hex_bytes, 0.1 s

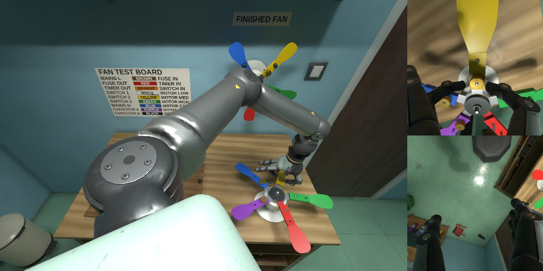R 537 332 -121, 0 100 0, -44 0 90, 126, tips 0 -75 145, 23 74 147, 0 74 147, -23 74 147. L 332 667 445, -5 100 5, 83 7 -55, 33, tips 0 27 129, 23 -102 129, 0 -24 130, -23 -103 129. Base. Head 64 42. Camera 785, 0 67 74, 100 0 0

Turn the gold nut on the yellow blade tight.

8008008008008008000008008008008008008008008008008008008008008008007F77C65EBB7A8008008008008008008007F880E800800800800800800800800
